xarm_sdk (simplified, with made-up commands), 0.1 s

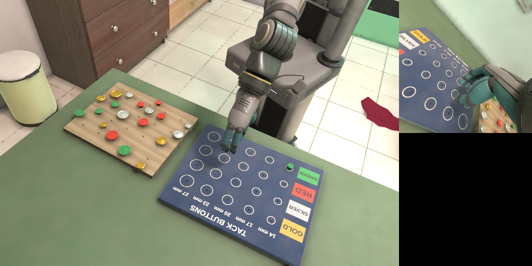R 513 246 67, 3 1 -100, 97 23 3, 24, tips 13 21 104, 20 57 105, 6 58 105. Base. Camera 863 470 553, -48 -45 -75, -74 66 7
arm.set_servo_cartesian([513.3, 246.0, 66.8, 178.1, -0.3, 103.6])
arm.set_gripper_position(252)
arm.move_thumb(12.6, 20.9, 104.3)
arm.move_index(20.2, 57.1, 105.1)
arm.move_middle(5.7, 57.7, 104.9)
base.move(0.0, 0.0, 0.0)

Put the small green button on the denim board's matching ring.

arm.set_servo_cartesian([544.2, 185.2, 66.4, 178.1, -0.2, 95.6])
arm.move_thumb(13.1, 20.7, 103.8)
arm.move_index(20.2, 57.2, 105.1)
arm.move_middle(5.7, 57.8, 104.8)
base.move(-0.2, 0.1, 0.0)
